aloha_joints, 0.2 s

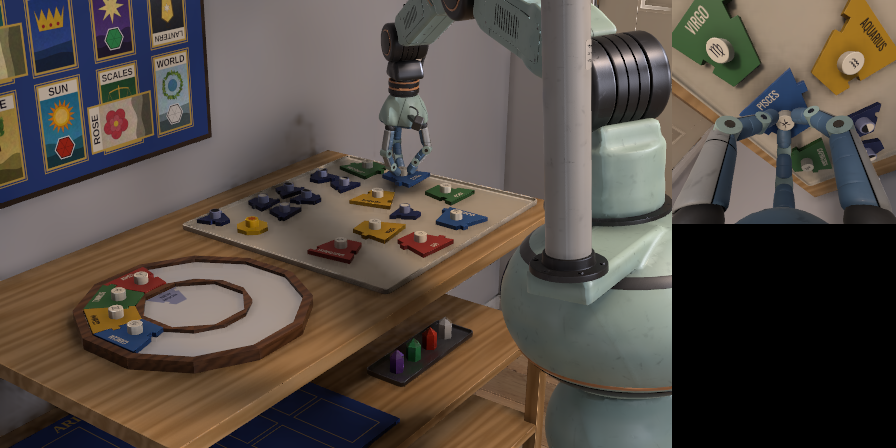R joints 32 69 48 3 58 -57, 565 -369 46, 0 0 -100, 92 39 0, 16, tips 0 -15 146, 15 9 146, -13 8 146. Torso joints 310. Base. Camera -551 1220 707, 58 -72 -37, -78 -63 -1
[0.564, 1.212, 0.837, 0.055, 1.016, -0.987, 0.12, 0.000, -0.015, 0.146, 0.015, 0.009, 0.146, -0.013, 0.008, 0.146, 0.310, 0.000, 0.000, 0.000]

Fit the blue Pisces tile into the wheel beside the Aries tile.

[0.526, 1.118, 0.972, 0.053, 0.973, -1.084, 0.01, 0.000, -0.007, 0.142, 0.006, 0.003, 0.141, -0.003, 0.001, 0.140, 0.310, 0.000, 0.000, 0.000]
